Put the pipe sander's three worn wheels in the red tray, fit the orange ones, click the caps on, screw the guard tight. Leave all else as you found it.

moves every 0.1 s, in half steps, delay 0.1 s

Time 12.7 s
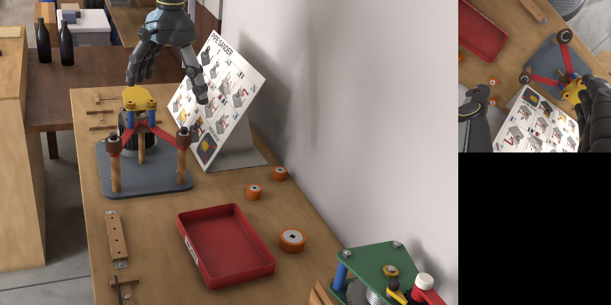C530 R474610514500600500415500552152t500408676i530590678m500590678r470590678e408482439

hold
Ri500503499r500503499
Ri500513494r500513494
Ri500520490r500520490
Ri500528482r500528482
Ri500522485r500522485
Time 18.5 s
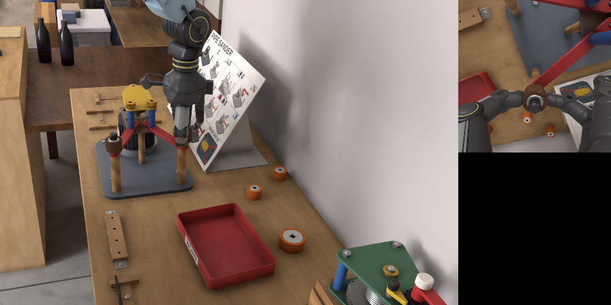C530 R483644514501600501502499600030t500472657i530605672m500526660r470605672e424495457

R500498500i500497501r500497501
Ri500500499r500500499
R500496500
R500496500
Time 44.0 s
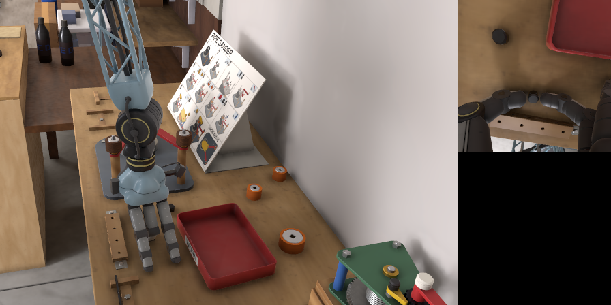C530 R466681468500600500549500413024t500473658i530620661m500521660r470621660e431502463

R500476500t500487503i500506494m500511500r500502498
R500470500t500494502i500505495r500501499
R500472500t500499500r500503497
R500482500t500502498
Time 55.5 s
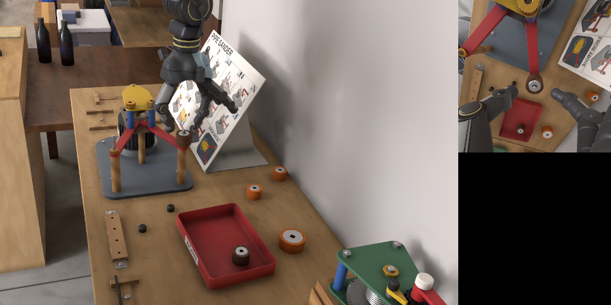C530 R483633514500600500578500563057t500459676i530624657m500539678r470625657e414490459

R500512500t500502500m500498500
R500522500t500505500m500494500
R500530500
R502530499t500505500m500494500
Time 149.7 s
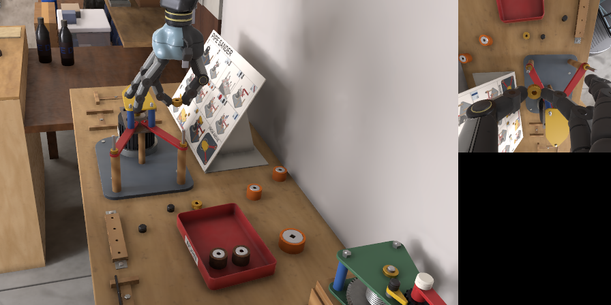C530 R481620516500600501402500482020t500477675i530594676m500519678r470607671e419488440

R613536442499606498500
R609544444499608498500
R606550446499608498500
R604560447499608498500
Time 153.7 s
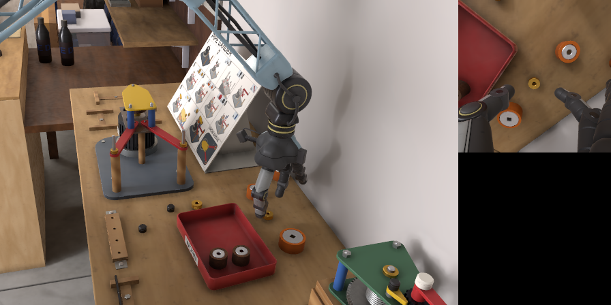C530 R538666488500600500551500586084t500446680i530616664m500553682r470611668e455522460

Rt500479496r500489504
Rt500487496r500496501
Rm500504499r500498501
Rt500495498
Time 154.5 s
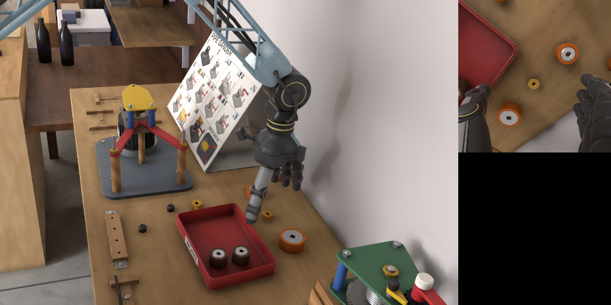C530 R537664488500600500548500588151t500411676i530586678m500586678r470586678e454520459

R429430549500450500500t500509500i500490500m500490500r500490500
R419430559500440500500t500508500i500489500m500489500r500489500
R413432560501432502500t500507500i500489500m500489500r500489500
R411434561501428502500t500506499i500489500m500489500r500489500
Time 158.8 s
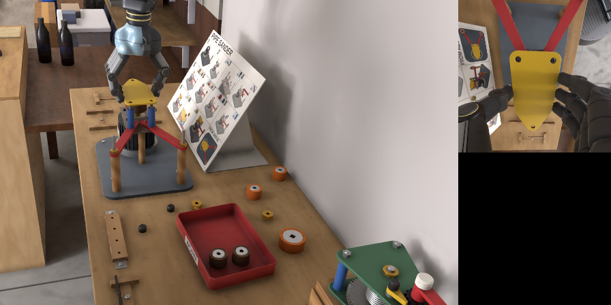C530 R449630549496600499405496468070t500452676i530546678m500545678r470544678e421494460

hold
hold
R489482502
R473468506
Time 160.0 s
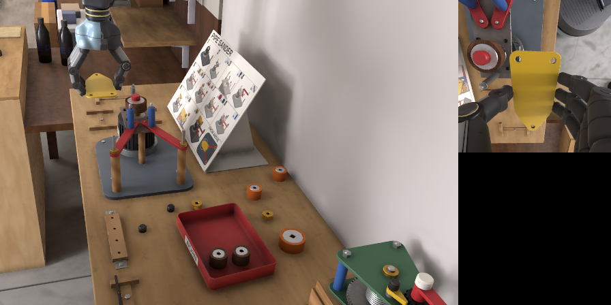C530 R419636564496600498405496468070t500452676i530546678m500545678r470544678e414497474

R470580592
R482584592
R492588589
R498588583
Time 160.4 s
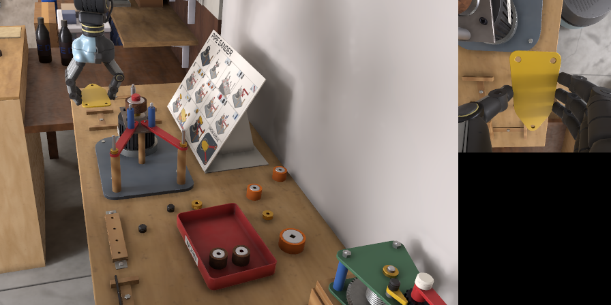C530 R412652583496600498405495468070t500452676i530546678m500545678r470544678e416512493

R500582565
R503572544
R503552522
R504534509
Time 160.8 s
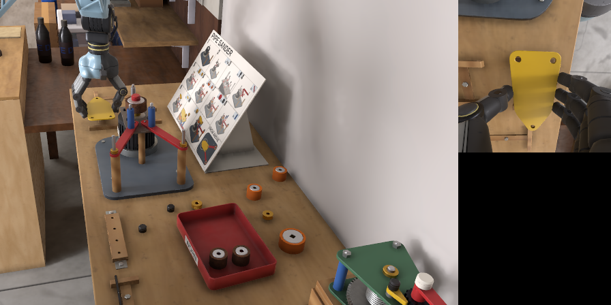C530 R411670597496600498405495468070t500452676i530546678m500545678r470544678e418528508

R501520502
R502516499
hold
R502506499
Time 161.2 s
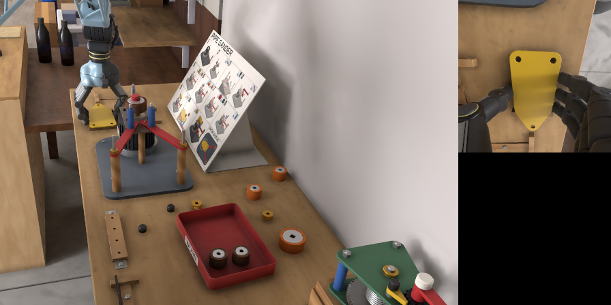C530 R411675598496600499405496468070t500452676i530546678m500545678r470544678e418531511

R502506499498500501500
hold
hold
R502504499t500508499i500494499m500495500r500496500
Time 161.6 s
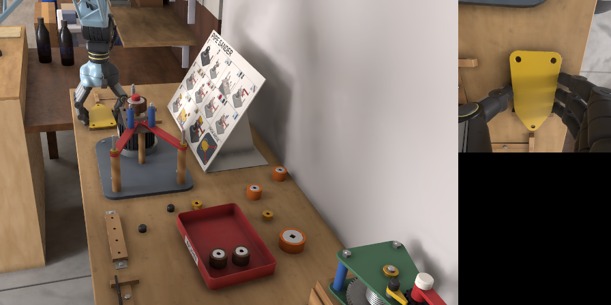C530 R411675598497600499405497468070t500452676i530546678m500545678r470544678e417531511

R502502499500500500500t500503500i500498500m500498500r500499500
R502500499t500499500i500501500m500501500r500501500
R502500499500500500500
R502500499500500500500t500499500i500501500m500501500r500501500
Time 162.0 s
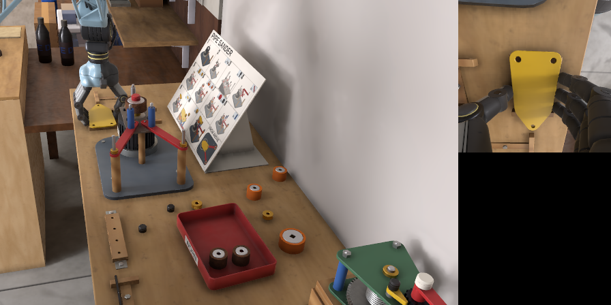C530 R411675598498600499405498468072t500451676i530547678m500546678r470545678e416531511

R502498499t500499500i500501500m500501500r500501500
R500486500501500497500t500497500i500503500m500503500r500503500
R500474500t500493500i500506500m500507500r500508500
R500464500t500490500i500509500m500509500r500510500
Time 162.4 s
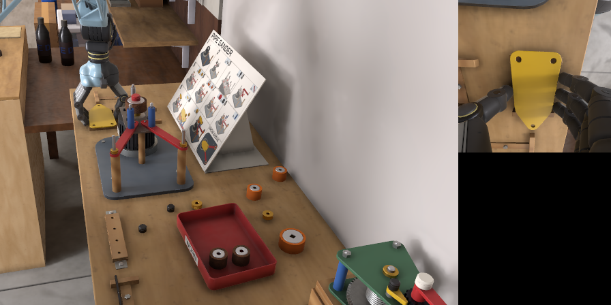C530 R411675598499600500405499468075t500450676i530549678m500548678r470546678e416530511

R500468500502500499500t500489500i500511500m500511500r500512500
R500480500t500490500i500509500m500510500r500510500
Rt500494500
hold
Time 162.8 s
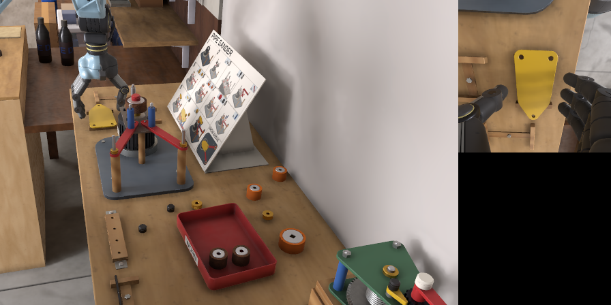C530 R411668598500600501405500468097t500439676i530559679m500559678r470559678e415526508

hold
Rt500499500i500501500r500501500
Rt500495501i500511500m500505501r500510500
Rt500486502i500526497m500514501r500526497
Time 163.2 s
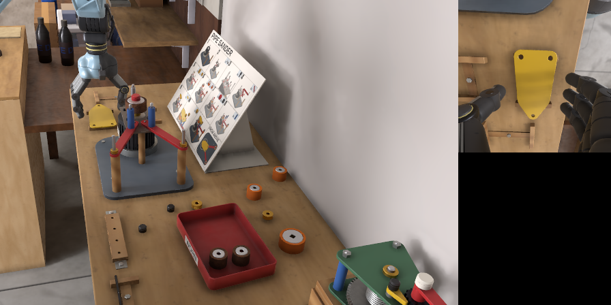C530 R411668598500600501405500468103t500436676i530562679m500562678r470562678e415526508

Rt500477501i500545490m500522501r500551486
Rt500480500i500546484m500523499r500549482
Rt500483498i500532485
Ri500517489r500514491
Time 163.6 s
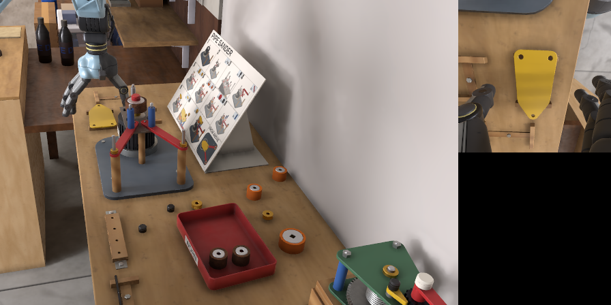C530 R411668598500600501405500468149t500415677i530610668m500587679r470613665e415526508

Ri500511491r500508494
hold
R500494500t500501500m500498500
R502474499499506498500t500506500m500495500
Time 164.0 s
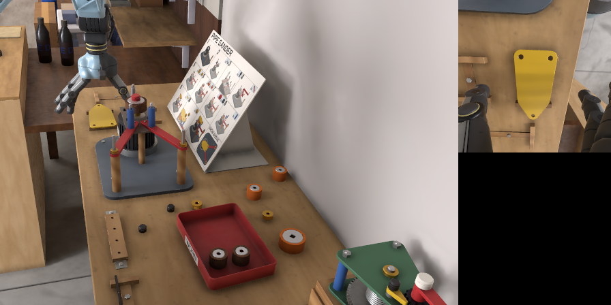C530 R411668598500600500405500468152t500407676i530624658m500590678r470625657e415526508

R504450495499512498500t500509500m500492500
R512418485500522500500t500510500m500490500
R523396473500530500500t500510500m500489500
R539386457500538500500t500509500m500489500
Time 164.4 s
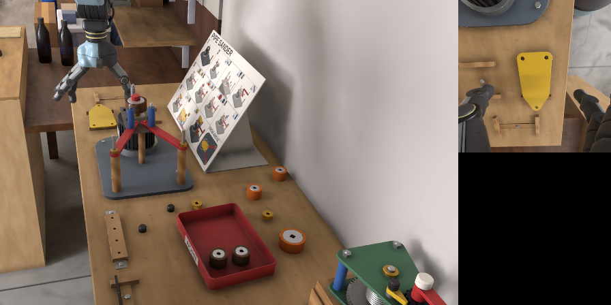C530 R413656596500600500402500479139t500418676i530625657m500580678r470625657e413520504

R549394441498544501500t500507500m500489500
R562408427498548501500t500506499m500490499
R572422416498550501500t500506499m500489499
R579438409498550501500t500507499m500489500
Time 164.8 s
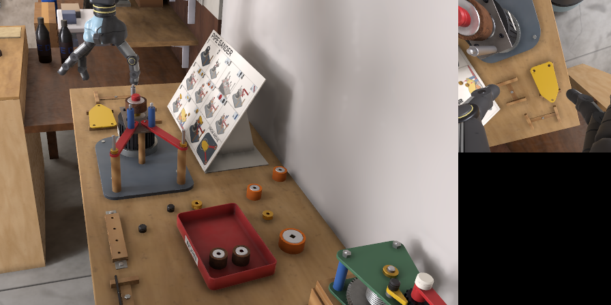C530 R424635583500600501401500511117t500426676i530625657m500567678r470625657e410505489

R581456405498548501500t500508500m500489501
R583478404498542501500t500508500m500488501
R578496407498536501500t500509500m500495500
R559518430498526501500t500509500m500496500
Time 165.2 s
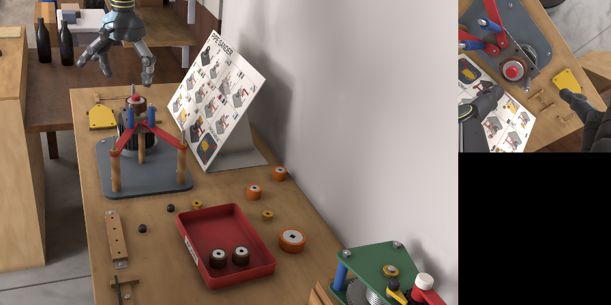C530 R440628564500600501409500542096t500434676i530625657m500553679r470625657e410495474

R534532458497516499500t500509500m500498500
R515526483499508498500t500509500
Rt500499500i500499501m500496500
Rt500502500i500496504m500490499r500497502
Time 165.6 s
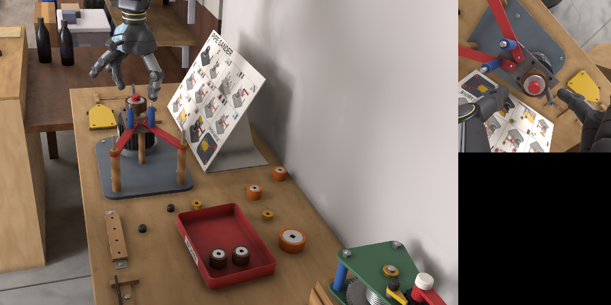C530 R447633556500600500414500551084t500444676i530625657m500551678r470625657e412494470

Rt500499500i500501500m500499500r500500499
Rt500504500i500501499m500502500r500501499
Rt500505500
R500508500m500499500
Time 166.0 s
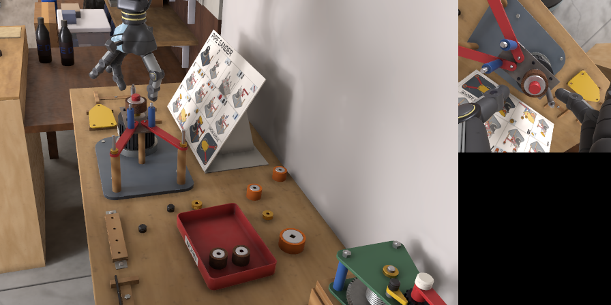C530 R447632556500600500414500551081t500444676i530623658m500548678r470625657e412494470

R499522503t500505500m500495496
R499536503t500505500
R501540502t500505499m500495494
R500538500t500505496m500496492e506514520
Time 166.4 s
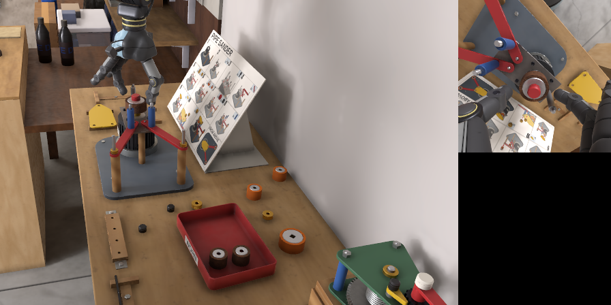C530 R447638557500600500414500551071t500449676i530621660m500544675r470625657e413496472

R500538500t500505494m500496492e506514520
R499530498t500505493m500496493e506510516
Rt500504493m500495493
Rt500504493m500495494
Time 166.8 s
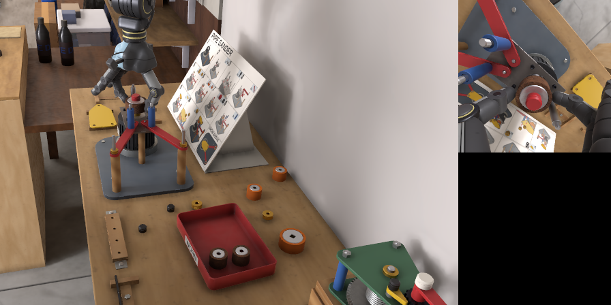C530 R447644557500600500414500551059t500456670i530621660m500538666r470625657e415499476

Rt500504493m500501500
Rt500507498i500503497m500493499r500499501
Rt500517499i500500499m500475491r500495504
R500500500t500528495i500497503m500459478r500493506
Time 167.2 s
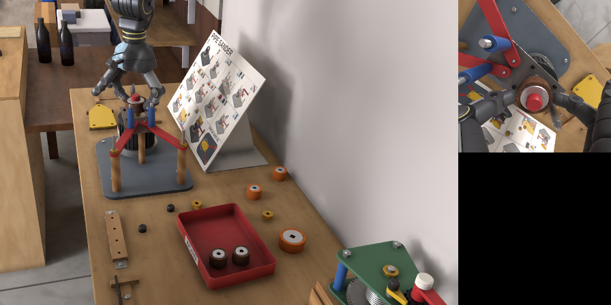C530 R447644557500600500414500551053t500460664i530620661m500537663r470625657e415498476

Rt500532490i500494505m500456474r500493506
Rt500533487i500494505m500459473r500492506
Rt500532484i500493505r500492506
Ri500494504r500492506
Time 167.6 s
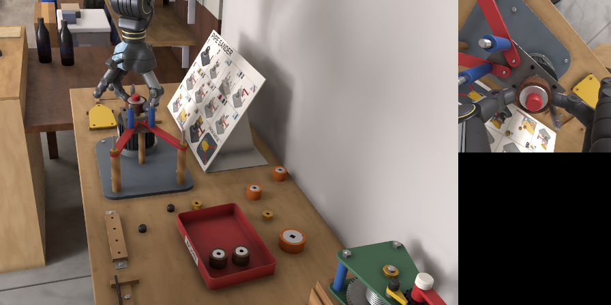C530 R447644557501600500414501551050t500461667i530613666m500534661r470616665e414498476

Ri500496503r500492505
R500498500i500495503r500492505
R500494500r500493504
R500490500i500498501r500492504
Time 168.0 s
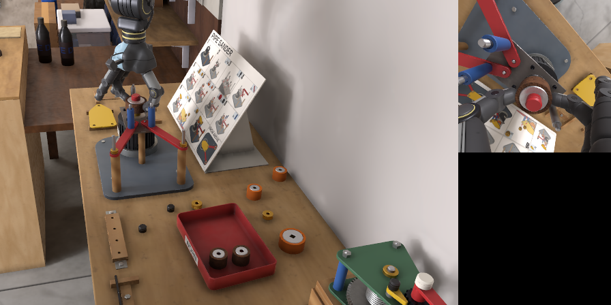C530 R447645557500600500414500551050t500461666i530607671m500534661r470606671e414499477

R500488500i500498501m500460475
Ri500497502r500494503
R502486499r500494503
R502484499
hold
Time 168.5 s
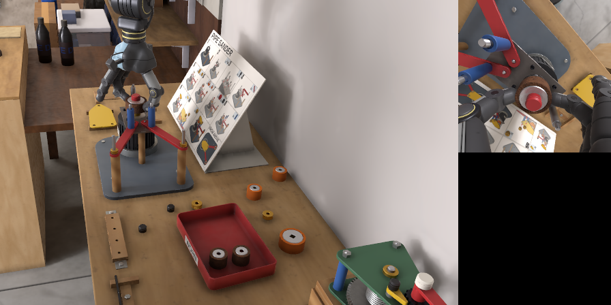C530 R447644557500600500414500551050t500461666i530603673m500534661r470598675e414498476

R500482500i500501499m500460474
hold
R500482500
Ri500498501m500460475
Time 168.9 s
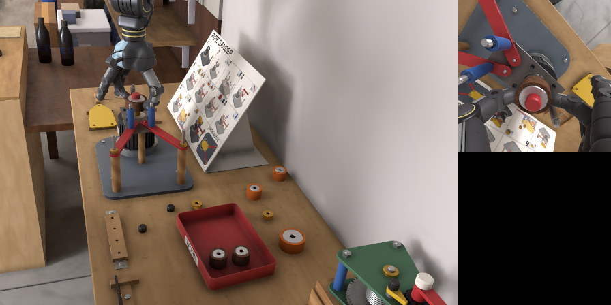C530 R447642557501600500414500551050t500460666i530603673m500533661r470595676e414498476

R500500500
R500498500
Ri500497501m500460476
hold
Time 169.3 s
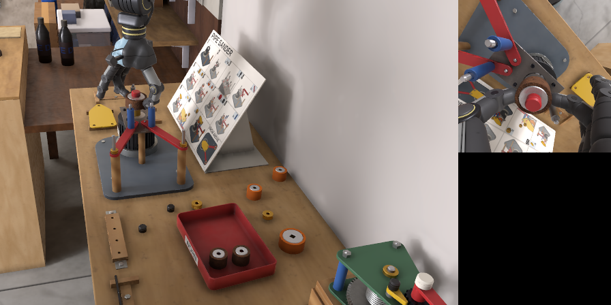C530 R447642557500600500414500551050t500460666i530601674m500534660r470595676e414497475

hold
R500504500t500517494m500477490
R500510500t500501500i500502500m500499501
R500512500t500500501
R502510499t500499501m500499500
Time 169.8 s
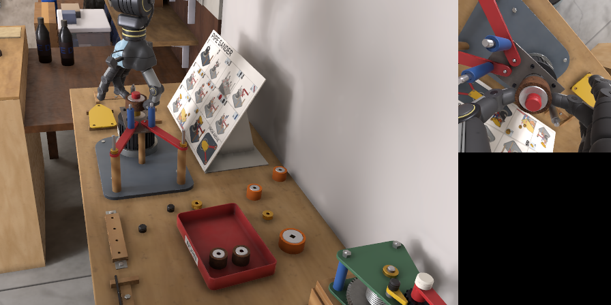C530 R447643557500600500414500551053t500459667i530601674m500535661r470595676e414498476

Rt500499502i500499500m500499499
Rt500499503m500499499
Rt500495506i500501499m500503504r500502499
R500498500t500494508i500513492m500509514r500516492
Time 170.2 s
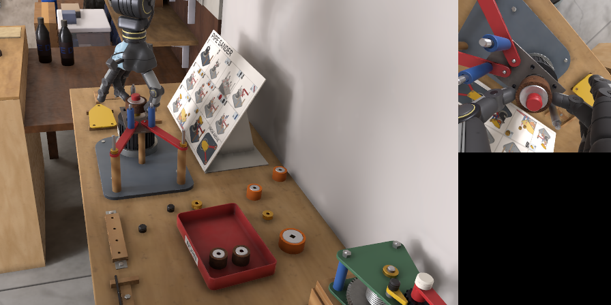C530 R447644557500600500414500551056t500457670i530600674m500537662r470595676e415498476

R500486500t500496505i500516490m500511515r500522487
R500474500t500500501i500515490m500506509r500520487
R500464500t500503497i500512491m500499501r500511491
R500466500i500509492r500509493
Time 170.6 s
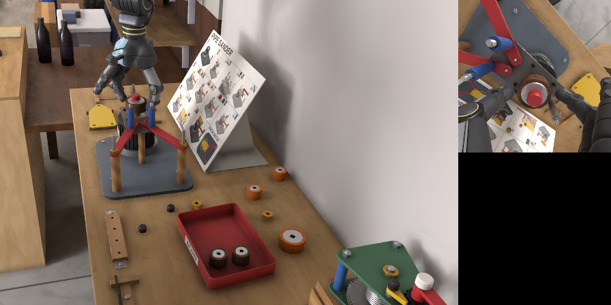C530 R447641557500600500414500551072t500452675i530616665m500547676r470613667e414497475

R500480500t500501497i500507494r500507494
hold
R500500500i500505496r500505496
Ri500503497r500503497
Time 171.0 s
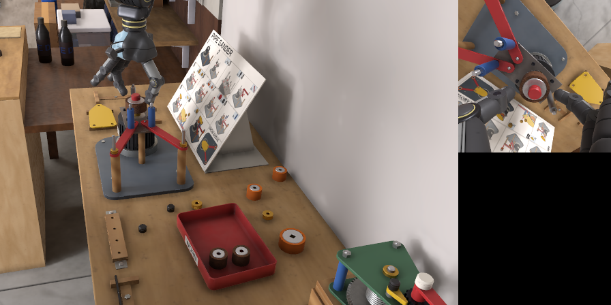C530 R447637557500600500414500551067t500454672i530623659m500544675r470617664e412496473

Rt500502497m500498497r500508493
Rt500505492m500495492
R500502500
R500504500t500504493m500496493r500504496
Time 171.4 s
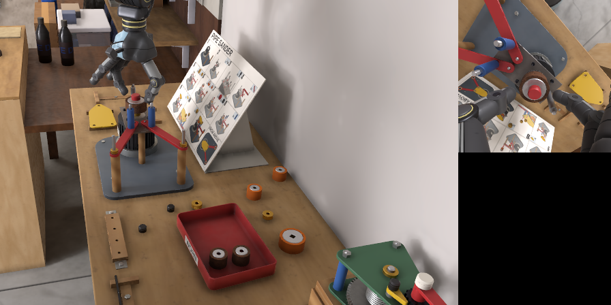C530 R447637557500600500414500551060t500457668i530625657m500540670r470622660e412496473

R500506500m500496493
R500506500t500501497m500495493
R500504500t500501497m500496495
R500504500t500502497m500496498
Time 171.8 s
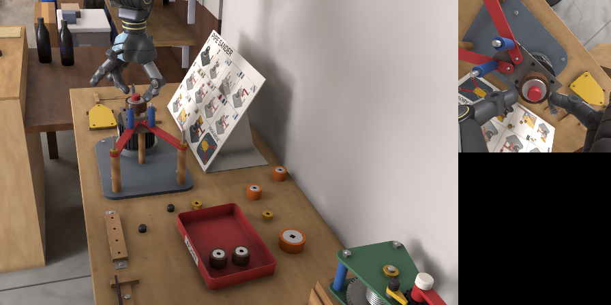C530 R447638557500600500414500551050t500461661i530625657m500534661r470621661e413496474

R500506500t500503497m500496500
R500506500t500503498m500495500
R499506498t500503499m500495500
R499504498t500503500m500495500
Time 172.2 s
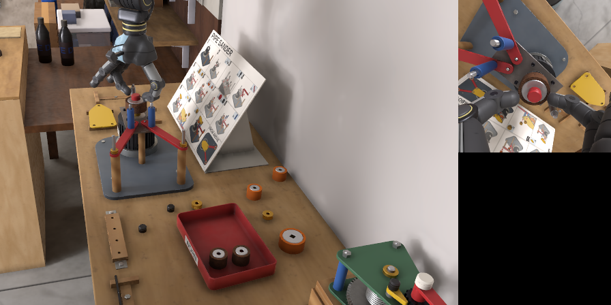C530 R447639557500600500414500551042t500464657i530625657m500530660r470620661e413497474

R500506500t500503501m500495500
Rt500504501m500495500
R500504500t500506500m500495500
R500504500m500495500
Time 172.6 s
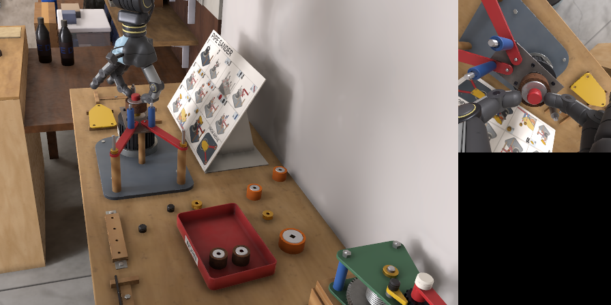C530 R447640557500600500414500551033t500468658i530625657m500524660r470620661e414497475

Rt500505500m500495500
R500502500t500504500m500495500
Rt500504500m500500501
Rt500504500m500501500
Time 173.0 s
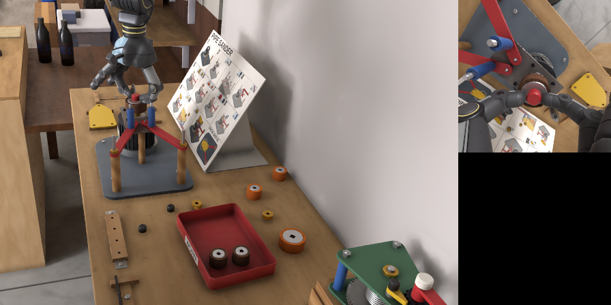C530 R447641557500600500414500551023t500473658i530625657m500519660r470620661e414497475

Rt500505500
Rt500500499m500499500
Rt500501499i500498501m500495498r500503497
Rt500502498i500493506m500492497r500500499
Rt500504498i500493506m500491496r500496503
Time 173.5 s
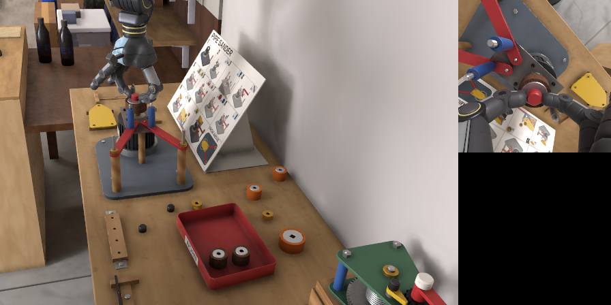C530 R447641557500600500414500551021t500475658i530624657m500520660r470620661e414497475

Ri500492506r500494505
Rt500504498i500492506m500492497r500495504
Ri500492506r500496503
Ri500492505r500497502
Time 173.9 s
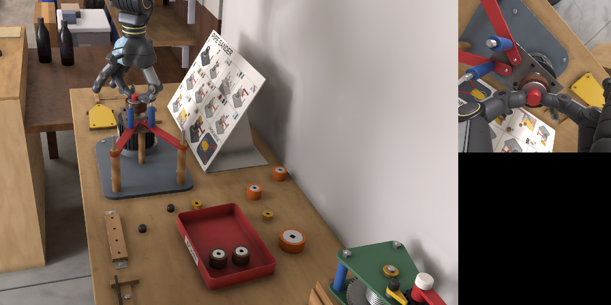C530 R447641557500600500414500551019t500476657i530615664m500518659r470612667e414497475

R500492500t500504499i500492505r500497502
R500484500i500492505
R502472499500502500500t500503499i500492505m500493497r500499501
R502464496500506500500t500502499i500492504m500496498
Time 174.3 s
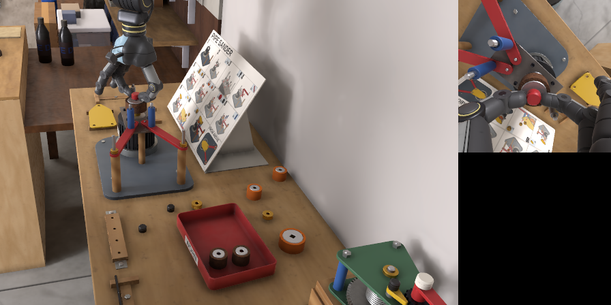C530 R447640557500600500414500551019t500476657i530606671m500518660r470608670e413497474

R509446482500518500500t500501500i500497501m500497499r500502498
R518432459500532500500i500502498r500504497
R534436429500546500500t500502499i500506497m500496498r500506496
R548450406498558501500t500503499i500504498m500495498
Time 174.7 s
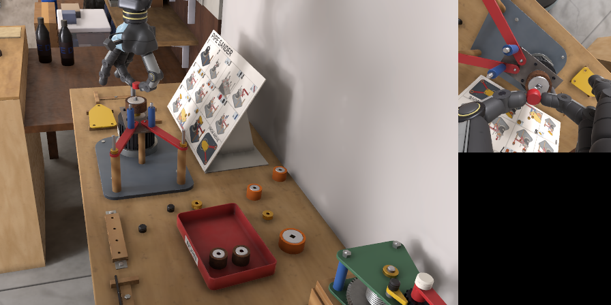C530 R449629553500600500421500561020t500475658i530600673m500519660r470607671e409492468

R560472395498566501500i500500501m500494498r500504497
R568486392500572500500t500504498i500495503m500493497r500499500
R576502397500576500500i500493503r500497502
R582512402498578501500t500505498i500495502m500492496r500495503
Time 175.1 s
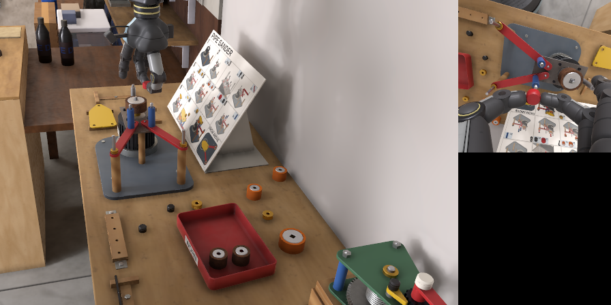C530 R460622533501600501456500590019t500475658i530603673m500518660r470611668e404485457

R589522414498580501500i500496502r500493504
R597532421498582501500i500497501r500495503
R600540431499584498500r500495503
R603548441499584498500i500498501r500495503
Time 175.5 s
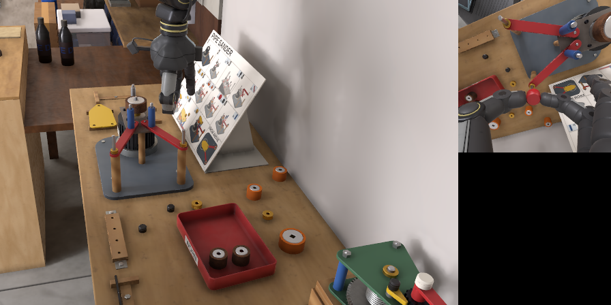C530 R478626514499600501513500599019t500476657i530596675m500518660r470605672e409487455

R600556452499584498500
R602564459499582498500
R599572468499578498500
R594580476501576497500
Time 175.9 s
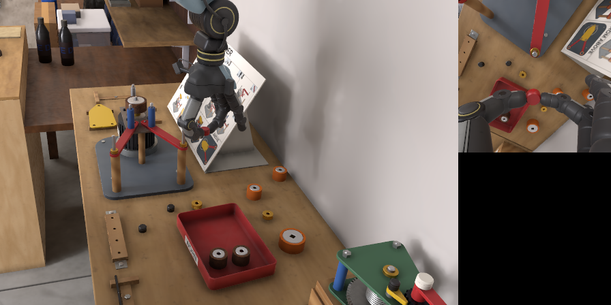C530 R500637504499600500568501574019t500476657i530595676m500518660r470600675e422495461

R586592481501572497500
R575600486501568497500
R558606490501560497500
R540604495499550496500
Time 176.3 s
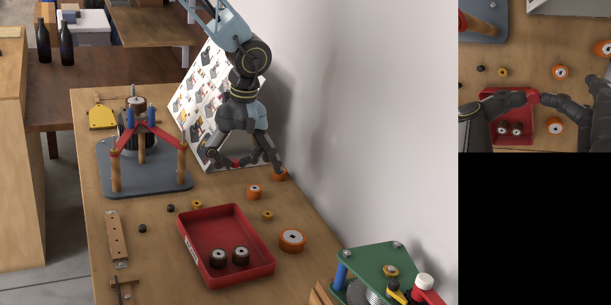C530 R518656499499600500596501529019t500476657i530595676m500518660r470600675e437510471

R521588498501536497500
R508566502501524497500
R503534501501512497500
R499512503
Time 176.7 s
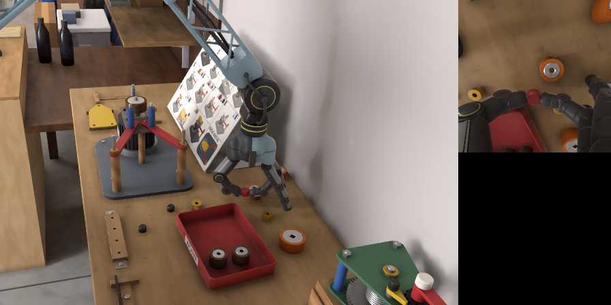C530 R524674498499600500600501500019t500476657i530595676m500518660r470600675e446523477

hold
Rt500503499m500494497
Ri500506497m500495498r500502499
Rr500506497
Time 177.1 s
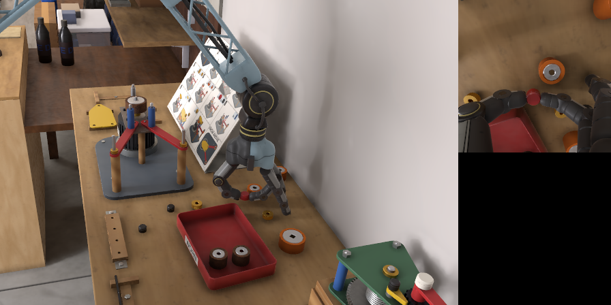C530 R524676498500600500600500498019t500476657i530595676m500518660r470600675e446524478

hold
Ri500506497r500506497
Ri500506497
Ri500506497r500502499
